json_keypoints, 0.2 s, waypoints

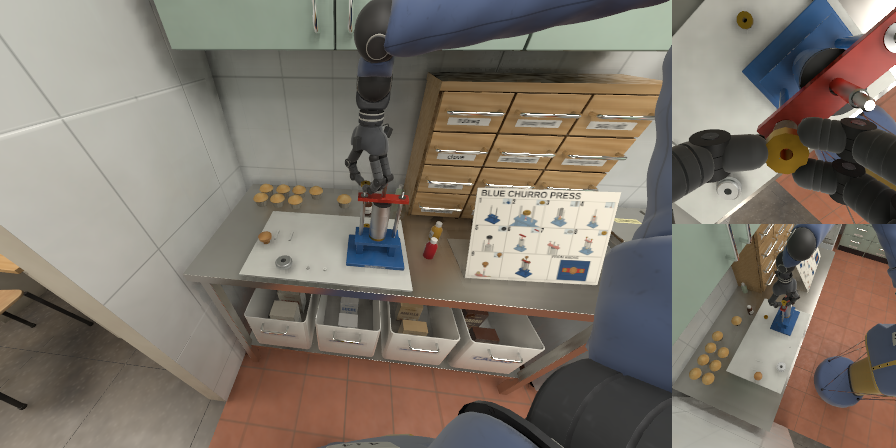R 677 -248 289, 0 0 -100, -92 -40 1, 16, tips 0 -22 158, 15 18 160, -15 17 160. Base. Head -14 40. Camera 139 -27 633, 74 -18 -65, -24 -97 0
{"arm": {"points": [677.2, -247.5, 409.5, 693.4, -240.6, 289.4, 660.1, -255.3, 289.6], "thumb": [0.0, -21.5, 157.7], "index": [15.2, 18.0, 159.7], "middle": [-15.2, 16.9, 159.5]}, "base": [0.0, 0.0, 0.000], "head": [-0.244, 0.698]}

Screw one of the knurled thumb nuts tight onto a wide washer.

{"arm": {"points": [677.0, -245.8, 401.5, 687.6, -241.5, 281.5, 666.9, -250.6, 281.5], "thumb": [0.0, -13.8, 153.9], "index": [15.2, 10.1, 155.9], "middle": [-15.2, 10.2, 156.4]}, "base": [0.0, 0.3, 0.001], "head": [-0.239, 0.698]}
